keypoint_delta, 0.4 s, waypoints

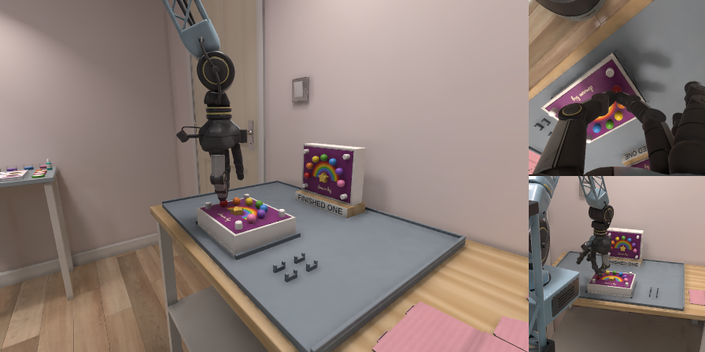R -106 172 615, 0 100 5, 3 -5 100, 0, tips 0 -14 176, 30 114 165, 0 6 178, -30 114 165. Camera 280, 0 22 98, 100 1 0

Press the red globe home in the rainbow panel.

R499525500501501501501501501t500503499i500501499m500497499r500501500
